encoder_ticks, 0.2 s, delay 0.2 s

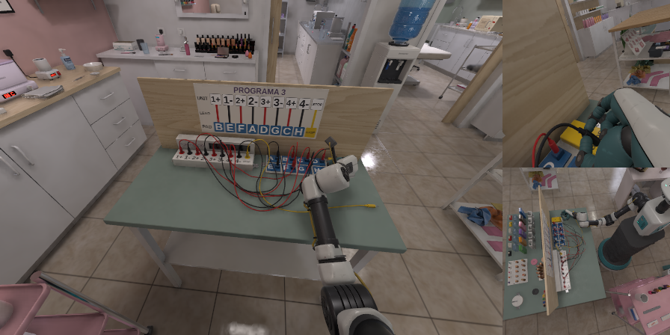R joints 34 9 82 -38 -57 108, 675 -393 99, 82 -3 -57, 5 -99 13, 0, tips 17 37 105, 18 57 108, 7 45 62, -10 43 55, -22 42 50. Torso joints 244. Base. Head -6 35. Camera 142 -12 567, 74 -8 -67, -10 -99 1
2439,2145,2982,1616,1395,3282,0,17,37,105,18,57,108,7,45,62,-10,43,55,-22,42,50,244,0,0,2048,1982,2441

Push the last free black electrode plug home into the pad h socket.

2514,2111,2735,1431,1493,3631,0,20,55,95,22,39,94,7,45,62,-10,43,56,-22,42,51,244,0,0,2048,1982,2441
